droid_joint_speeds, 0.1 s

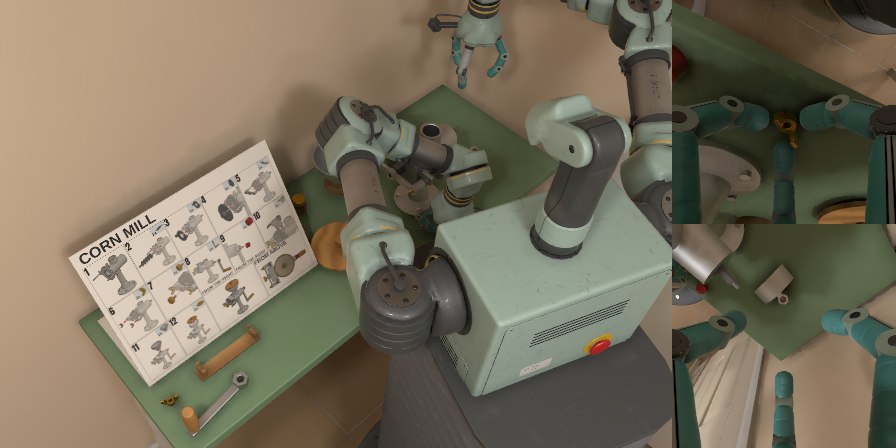R joints 111 29 -111 73 -102 104 -121, 593 -215 268, 0 0 -100, 62 -79 0, 68, tips 0 -42 146, 37 21 146, -36 21 147. L joints 90 -8 -123 98 -121 73 -104, 391 -82 6, 11 4 -99, -96 24 -10, 28, tips 0 22 133, 19 -11 133, -19 -11 133. Torso joints 384. Base. Camera -385 472 1227, 57 -22 -79, -36 -93 0

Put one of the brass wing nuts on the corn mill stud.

[0.00, 0.00, 0.00, 0.00, 0.00, 0.00, 0.00, 0.52, 0.000, 0.000, 0.000, 0.000, 0.000, 0.000, 0.000, 0.000, 0.000, -0.01, 0.00, 0.00, -0.02, 0.00, -0.01, -0.01, 0.80, 0.000, 0.000, 0.000, 0.000, 0.000, 0.000, 0.000, 0.000, 0.000, 0.000, 0.000, 0.000, 0.00]
